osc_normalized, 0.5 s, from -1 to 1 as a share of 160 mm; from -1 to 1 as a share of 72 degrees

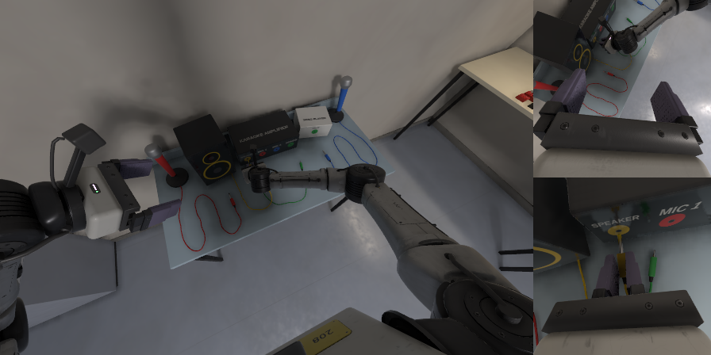R 597 -114 60, 73 -2 -68, -3 -100 0, 13. L 413 111 442, 27 -69 -67, -95 -31 -6, 94. Camera 217 -24 743, 41 -17 -90, -39 -92 0

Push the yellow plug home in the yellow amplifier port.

[0.113, -0.002, 0.004, 0.004, -0.024, 0.000, 0.99, 0.000, 0.000, 0.000, 0.000, 0.000, 0.000, -1.00]
